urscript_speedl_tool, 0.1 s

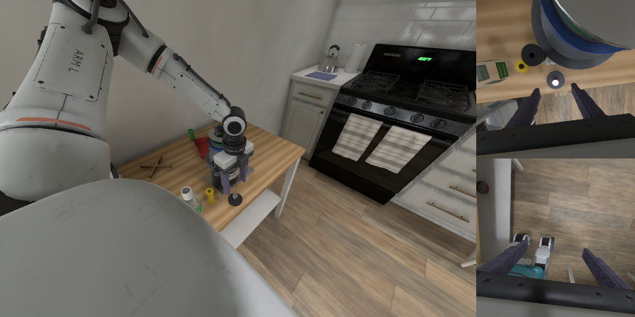R 315 209 -55, 0 100 0, 71 0 -71, 128. L -11 462 371, 0 100 0, 70 0 71, 72. Base. Head 45 42. Camera 565, 0 67 74, 100 0 0

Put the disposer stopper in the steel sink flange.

speedl(in_tool([0.000, 0.000, 0.000, 0.00, 0.00, 0.00]), a=5) # right
rq_move(0) # right
speedl(in_tool([-0.001, 0.002, 0.082, 0.00, 0.00, 0.00]), a=5) # left
rq_move(171) # left
set_base([0.000, 0.000, 0.00])
set_head([0.00, 0.00])
